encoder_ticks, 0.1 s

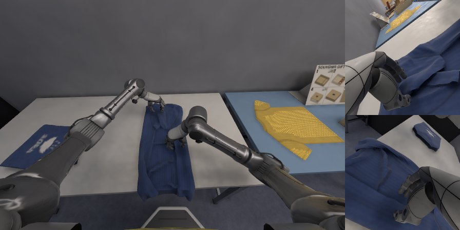R joints 32 28 -46 125 56 -88 -15, 460 -23 61, 1 -13 -99, -1 99 -13, 40, tips 14 23 134, 25 79 136, 6 79 135, -12 80 131. L joints 52 27 -33 69 80 -74 -50, 734 107 66, 1 -8 -100, -15 99 -8, 39, tips 14 -23 134, 25 -78 135, 6 -78 135, -11 -78 131. Torso joints 746. Base. Head 0 46. Camera 137 1 645, 69 0 -72, 0 -100 0
2414,2364,1527,3469,2689,1042,1881,40,14,23,134,25,79,136,6,79,135,-12,80,131,2637,2352,1674,2836,2958,1206,1474,39,14,-23,134,25,-78,135,6,-78,135,-11,-78,131,746,0,0,2048,2049,2572

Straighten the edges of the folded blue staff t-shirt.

2403,2361,1564,3465,2671,1043,1919,40,14,22,134,25,79,136,7,79,135,-11,80,131,2621,2367,1677,2880,2915,1231,1571,39,14,-23,134,25,-79,135,6,-78,135,-11,-78,131,747,0,0,2048,2050,2572
